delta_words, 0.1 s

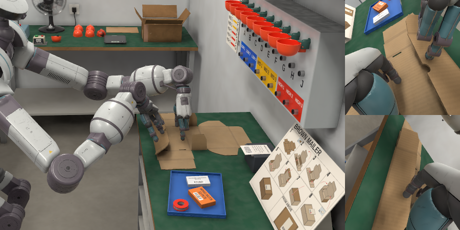R -21 890 1762, 46 86 -23, 23 14 96, 62, tips 22 2 153, 25 114 155, 9 55 93. L 75 923 1876, -3 99 12, -22 -12 97, 60, tips 22 -3 154, 22 -113 155, 9 -54 93. Base. Camera 952, 2 41 91, 100 -4 0

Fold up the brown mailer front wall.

R left 10 up 9 near 3 tipnear 1 cw 1 open 3t500500500i499505499m500500500 L down 12 tipaway 2 tipleft 1 open 3t500500500i502493499m500500500 B500500500
